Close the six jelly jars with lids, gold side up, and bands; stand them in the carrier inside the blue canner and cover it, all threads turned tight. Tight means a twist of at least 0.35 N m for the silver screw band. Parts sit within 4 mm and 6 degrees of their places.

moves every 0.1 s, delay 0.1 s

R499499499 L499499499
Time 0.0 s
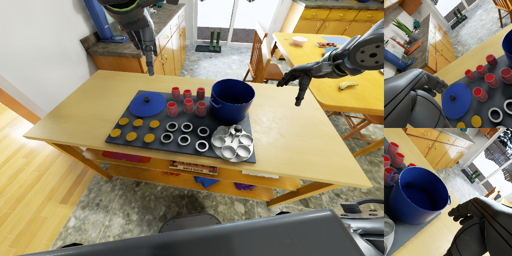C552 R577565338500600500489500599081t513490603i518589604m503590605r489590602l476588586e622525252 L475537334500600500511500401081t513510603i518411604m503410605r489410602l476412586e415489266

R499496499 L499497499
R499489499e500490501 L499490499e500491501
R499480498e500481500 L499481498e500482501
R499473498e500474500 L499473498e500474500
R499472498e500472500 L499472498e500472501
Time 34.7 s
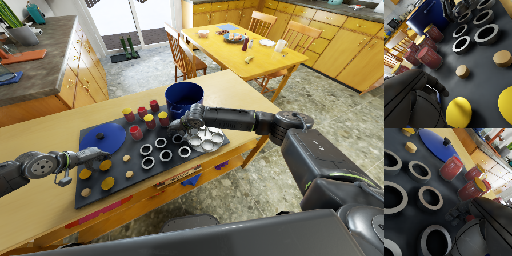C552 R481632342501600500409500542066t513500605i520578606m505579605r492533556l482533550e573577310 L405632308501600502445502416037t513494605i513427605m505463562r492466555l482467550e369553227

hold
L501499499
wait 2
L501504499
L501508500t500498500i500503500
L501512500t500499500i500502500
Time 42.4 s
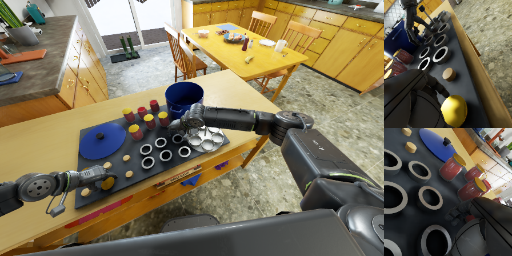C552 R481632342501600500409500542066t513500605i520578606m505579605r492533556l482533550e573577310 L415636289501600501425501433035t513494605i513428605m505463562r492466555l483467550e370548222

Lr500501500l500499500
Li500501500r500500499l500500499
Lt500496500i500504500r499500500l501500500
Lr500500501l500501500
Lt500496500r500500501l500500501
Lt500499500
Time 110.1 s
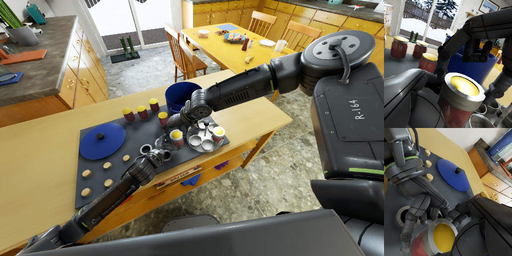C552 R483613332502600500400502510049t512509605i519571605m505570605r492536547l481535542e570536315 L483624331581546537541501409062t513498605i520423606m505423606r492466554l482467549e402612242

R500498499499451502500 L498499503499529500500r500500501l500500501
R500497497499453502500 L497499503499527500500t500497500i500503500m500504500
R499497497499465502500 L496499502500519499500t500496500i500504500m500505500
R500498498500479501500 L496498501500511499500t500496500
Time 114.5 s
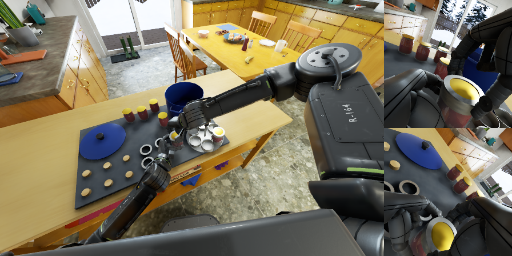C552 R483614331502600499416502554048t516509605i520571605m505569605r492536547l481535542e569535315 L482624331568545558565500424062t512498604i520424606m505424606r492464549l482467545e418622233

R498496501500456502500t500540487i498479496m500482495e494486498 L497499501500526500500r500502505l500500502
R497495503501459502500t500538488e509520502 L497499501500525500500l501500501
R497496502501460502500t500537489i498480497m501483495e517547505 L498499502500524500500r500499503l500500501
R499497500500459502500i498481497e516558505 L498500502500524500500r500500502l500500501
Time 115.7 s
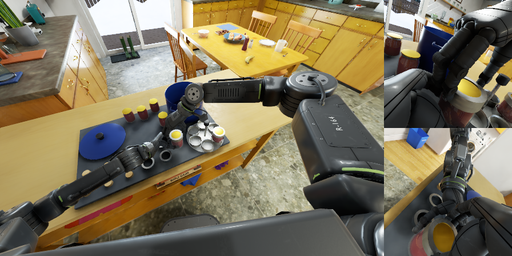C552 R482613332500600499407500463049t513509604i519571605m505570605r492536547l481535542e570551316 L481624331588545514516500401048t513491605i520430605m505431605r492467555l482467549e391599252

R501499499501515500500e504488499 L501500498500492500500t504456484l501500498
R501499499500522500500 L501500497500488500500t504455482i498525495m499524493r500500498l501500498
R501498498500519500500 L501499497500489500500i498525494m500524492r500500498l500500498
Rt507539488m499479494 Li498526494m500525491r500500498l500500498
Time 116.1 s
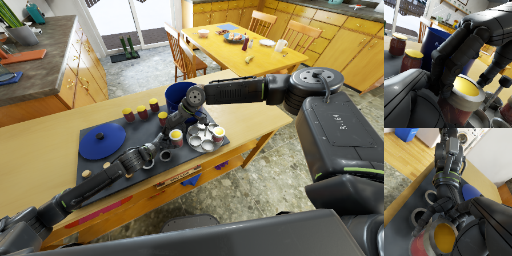C552 R483613332500600499402500479048t507510604i521570605m506571605r492536547l481535542e571547316 L482624331587545522524500403046t512488604i520430605m505430606r492467552l483467547e394604248

Rt510538489i497480497m499479494 Lm500526491r500500498l500500498
Rt512537490
Rt513536490i497481497m499480495 Lt506457483r500500498l500500498
Lt507458484
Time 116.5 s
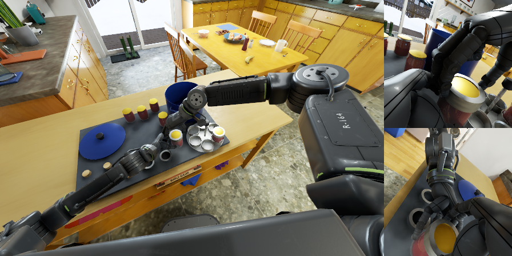C552 R483613331500600499402500482048t507510604i521570606m507571605r492536547l481535542e572547316 L482624331586545523527499404046t510488604i521430605m506430606r492467550l482467545e395605247

R501498500501502500500 L500499498501498500500t507459485i497524495m498525492r500499498l500499499
R501498500501505500500t512536490 L500499498501497500500
R501498500500507500500 L500499498501495500500t507460485m498524492l500499499
Rt514536490i496481497
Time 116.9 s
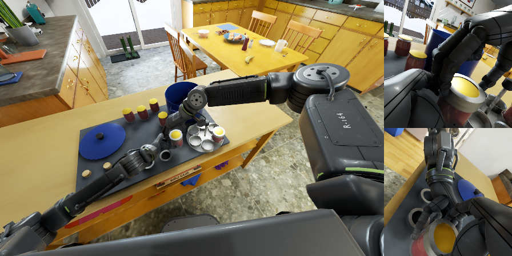C552 R482613331500600499401500485048t508510604i521570606m507571605r492536547l481535542e572546316 L481624331586545525528500404046t511488604i520430605m505430606r492466548l482466544e395606246

R501498500500505500500 Lt508460485r499499499l500499499
hold
Rt515536490m498480495 Lt508459485i498524495m499525492
hold
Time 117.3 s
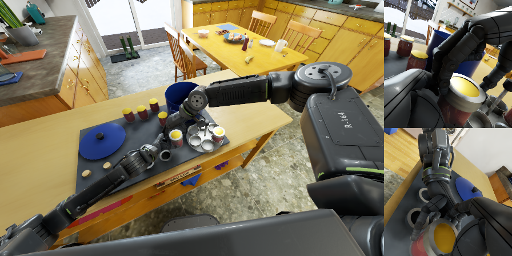C552 R482613331500600499401500487048t508510604i521570606m507571605r492536547l481535542e572545315 L482624331586545526529500404046t511488604i520430605m505430606r491465547l482465543e396607245

Rt516537489
R501498500500500500500 L500500499500500500500t505473494i499515498m499516496r500499500
R501498500500494500500 L501500500500503500500t501495500i500503500m500503500r500499500
R501498500500491500500t516538488m498480494 L500500500500504500500t500501500i500499500m500499500r500501500
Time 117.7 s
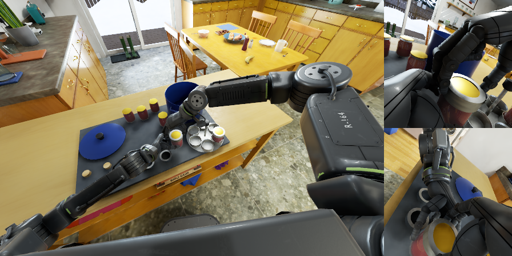C552 R483613332500600499401500485049t512509604i521570605m507571605r492536547l481535542e572546316 L482624331586545525528500404047t510489604i521430606m505429606r491465547l482465543e395606246

Rt514540487i496479496m498480494 L500500500500503500500t501501500i499498500m500499500r500501500
R500498499500496500500t507541486 L500499500t501501500i499498500m500498500
R500499498t498542486i498478496 Lt502501500i499497500m500497500
Rt493541487m501485496 Lt502507500i500493500m500493500r500500502l500501502
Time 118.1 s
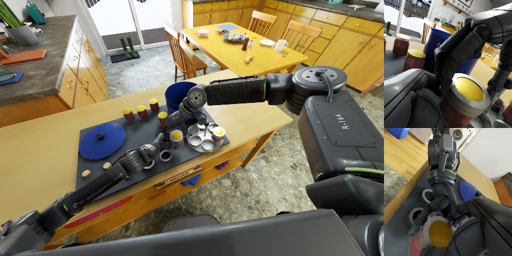C552 R483613332500600499402500479046t528510604i517571605m504566604r492536547l481535542e572548316 L481624331587545522525500403053t510493604i520428606m505427606r492466547l482465543e394604247

Rt491540488 Lt503512499i500489500m500490499r500499504l500501503
Rt491539488i501479497 Lt503511499i500492499m500493499r500501505l501502503
Rt491539488 Lt501505500i500498499m500498499r500500503l500501504
R502497499 L498499498t500499501i500502500m500502500
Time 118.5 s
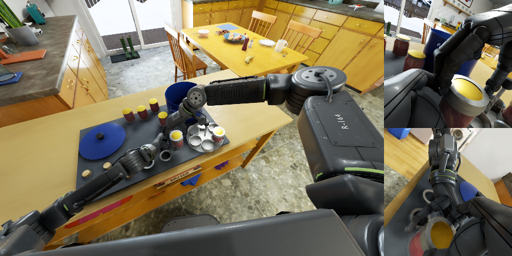C552 R483613332500600499402500479048t520509605i519571605m504568605r492536547l481535542e572548316 L481624331587545522525500403073t513504604i520418605m505419605r492466552l482467546e394604247

R507495501e506496498 L492499498t499497501i500503500r500500502l500500503
R513486503e509491497 L482498500500499501500t500497500r500501502
R516471504500502500500t500539487m501481494 L467497507500497501500t500498500r500501502
R520456505501504500500 L455495517500493502500r500500502l500500501
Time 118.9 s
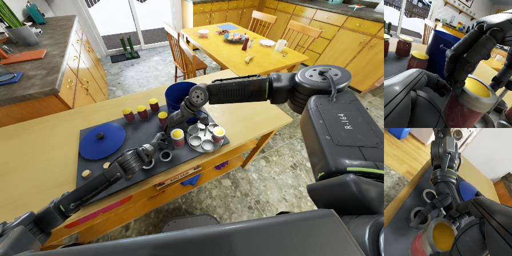C552 R485610333500600499402500479048t514510605i520571606m505570605r492536547l481535542e574546315 L477624331586545523526500403067t513501604i520421605m505421605r492467554l482467549e392602246

R527447505501508500500 L448494529499490502500
R538449506500510500500 L448492540499487503500
R552460508500512500500e546482475 L455491551499485503500e498489522
R563473513500513500500e550490471 L464491558499485503500
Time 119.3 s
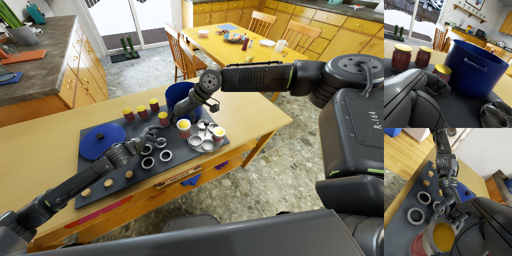C552 R495595335500600500401500488048t513510604i520571606m505570605r492536547l481535542e585538310 L461622343582547532537500407067t513501604i520421605m505421605r492466555l482467550e388597248

R567482520500513500500e548497470 L475491562499486503500
R566486529500513500500e540501473 L483492558499488503500
R560488540500513500500e527504481 L490495547500491502500
R553492547500513500500e515504489 L494497532
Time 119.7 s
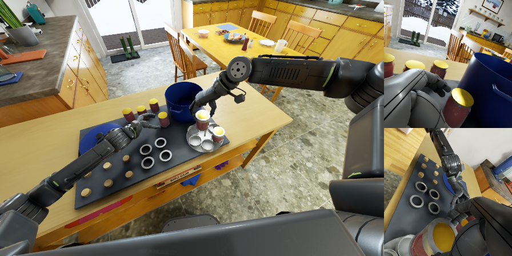C552 R515591342499600500400499502048t513510604i520571606m505570605r492536547l481535542e598538301 L454620361576550542548500412067t513500604i520421605m505421605r492466555l482467550e391596259

R545501548500513500500 L497499518
R536516543500513500500
R525536530500513500500 L499499502
R515551519501512500500
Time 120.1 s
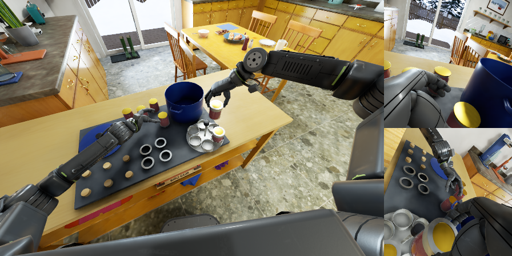C552 R527593356499600500401499516048t513510604i520571606m505570605r492536547l481535542e600541300 L453620366575550544550500414067t513500604i520421605m505421605r492466555l482467550e393596262

R508560508501510499500e497522505
R503557503501507499500e496521505
R501546500e495516505
R500532499e496513504
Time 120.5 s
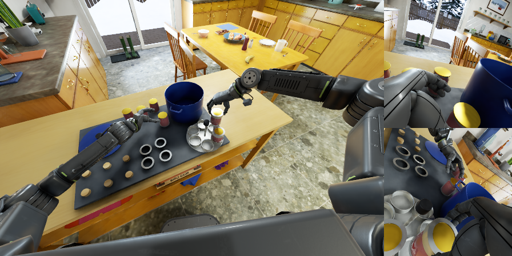C552 R529611359499600500403499524048t513510604i520571606m505570605r492536547l481535542e599547301 L453620366575550544551500414067t513500604i520421605m505421605r492466555l482467550e393596262

R500517498e496507503
hold
hold
hold
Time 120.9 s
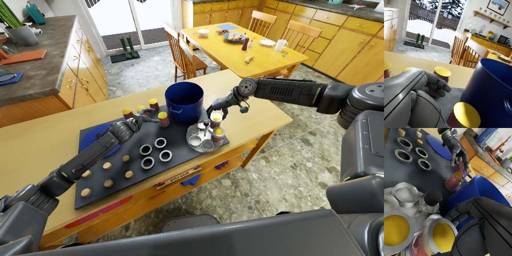C552 R529615358500600500403500525048t513510604i520571606m505570605r492536547l481535542e599549301 L453620366575550544551500414067t513500604i520421605m505421605r492466555l482467550e393596262

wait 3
R499498499
hold
hold
R499498499
hold
hold
R500502499500500501500t503538489i498479497
R500506500t503535490i498481497m500482495
R501512500t503532492i498483498m500483496
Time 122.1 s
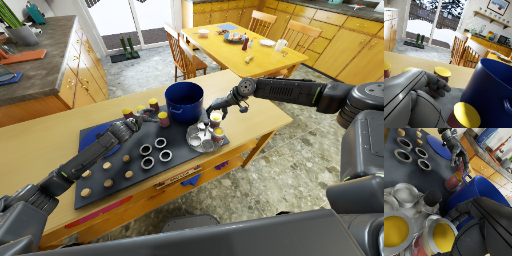C552 R529616359499600500403499525049t513510604i520571606m505570605r492536547l481535542e598549302 L453620366575550544551500414067t513500604i520421605m505421605r492466555l482467550e393596262

R500515499t502530493m500484496
R500515499t502529494i498484498m500485497
R500513498t501522497i499488499m500489498
Rt500508500i500496500m500496500
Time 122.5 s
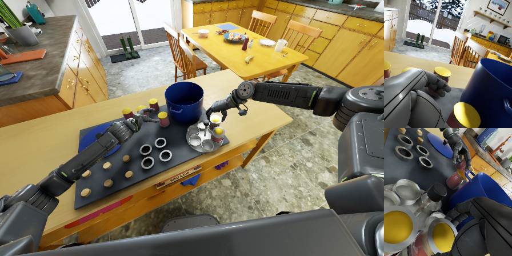C552 R529620359499600500403499525049t513509605i520571606m505570605r492536547l481535542e598552302 L453620366575550544551500414067t513500604i520421605m505421605r492466555l482467550e393596262

Rt501500500i500501500m500501500
R500500499t500499500i500502500m500502500
Ri500502500m500502500
Rt500499500i500503500m500502500
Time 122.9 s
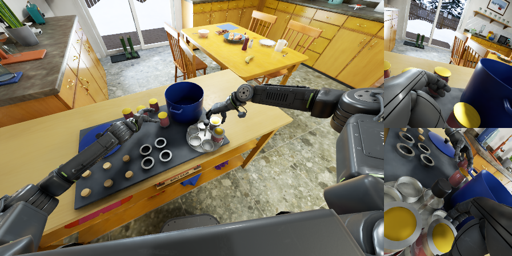C552 R529622359499600500403499525054t513506605i520573606m505572605r492536547l481535542e598553302 L453620366575550544551500414067t513500604i520421605m505421605r492466555l482467550e393596262

Rt500495499i500506500m500505500r500499501l500500501
Rt500492499i500507500m500507500r500497503l501498502
Rt500495500i500504500m500504500r500499505l500499503
Rt500499500i499500500m500500499r500499504l501498505
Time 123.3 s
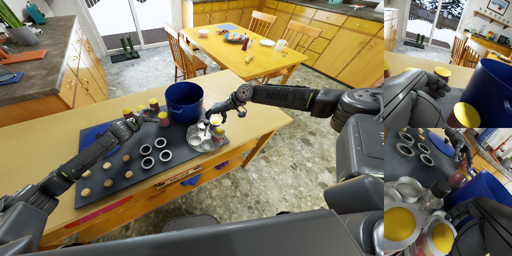C552 R529622359499600500403499525066t513500604i520580606m505578605r492534549l482534544e598553302 L453620366575550544551500414067t513500604i520421605m505421605r492466555l482467550e393596262

Ri499497500m500498500
R500498499t500502500i500497500r500501503l500500503
R500493499r500500504l500500501
R500484499t500499500i500501500m500502500r500501503l500500502
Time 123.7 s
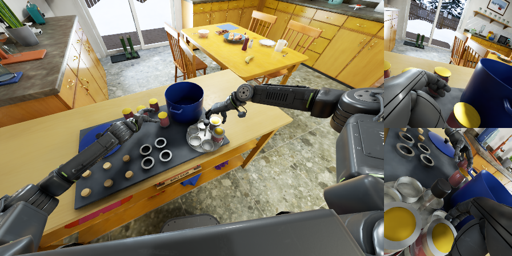C552 R529622359499600500403499525062t513502604i520577606m505576605r492534553l482533548e598552302 L453620366575550544551500414067t513500604i520421605m505421605r492466555l482467550e393596262

R500469499500499500500r500500502
R499455498e503478497
R494447495500498500500
R487448490500497500500
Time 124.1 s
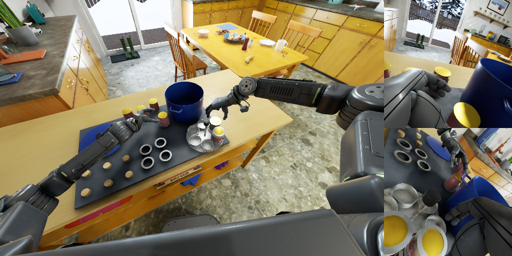C552 R528610359499600501403499524065t513501604i520578606m505578605r492534555l482533550e599547301 L453619366575550544551500414067t513500604i520421605m505421605r492466555l482467550e393596262

R474464481500497500500
R462483473500496500500
R451502466500496500500e483491512
R445513462500496500500e477493516
